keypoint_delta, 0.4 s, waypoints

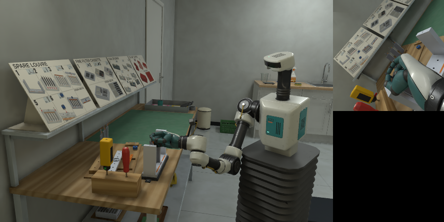R -66 399 1107, -92 1 -40, -40 0 92, 0, tips 17 36 106, 19 52 107, 7 45 62, -10 43 56, -22 42 51. Base. Camera 580, 1 23 97, 100 -2 0

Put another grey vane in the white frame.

R500503500t500504498i501496497m500499501r500500500l500500500 B500500500
